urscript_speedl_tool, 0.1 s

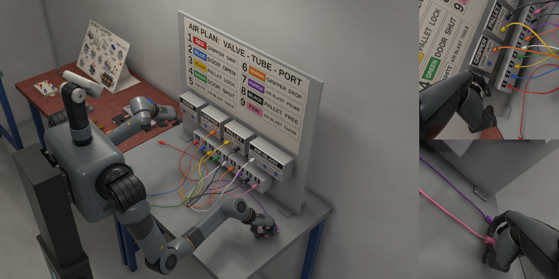R 225 1484 1195, 18 97 -19, 95 -12 29, 3, tips 17 32 107, 25 59 108, 6 44 66, -13 41 58. L -177 1262 1641, 2 90 43, -95 15 -28, 9, tips 17 -29 108, 26 -64 109, 6 -44 75, -13 -40 67. Base. Camera 1485, 0 63 77, 100 0 0

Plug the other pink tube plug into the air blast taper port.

speedl(in_tool([-0.008, 0.006, -0.004, -0.46, -0.78, -0.48]), a=5) # right
rq_move(255) # right
set_thumb([0.000, 0.000, 0.000]) # right
set_index([0.000, 0.000, 0.000]) # right
set_middle([0.000, 0.000, 0.000]) # right
set_ring([0.000, 0.000, 0.000]) # right
speedl(in_tool([-0.129, 0.068, 0.173, -0.48, 0.26, -1.00]), a=5) # left
rq_move(231) # left
set_thumb([0.000, 0.000, 0.000]) # left
set_index([0.000, 0.000, 0.000]) # left
set_middle([0.000, 0.000, 0.000]) # left
set_ring([0.000, 0.000, 0.000]) # left
set_base([0.000, 0.000, 0.00])
